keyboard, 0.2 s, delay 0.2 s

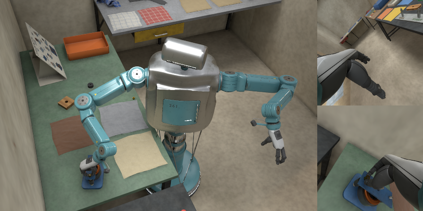R -304 1397 805, 0 100 -2, -100 0 -3, 1, tips 13 35 124, 16 58 125, 7 45 63. L 586 1229 845, 0 100 0, -44 0 90, 96, tips 15 12 123, 21 -106 124, 4 -106 125. Base. Camera 1512, 2 73 68, 100 -3 0

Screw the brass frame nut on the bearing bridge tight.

R> e7 x1
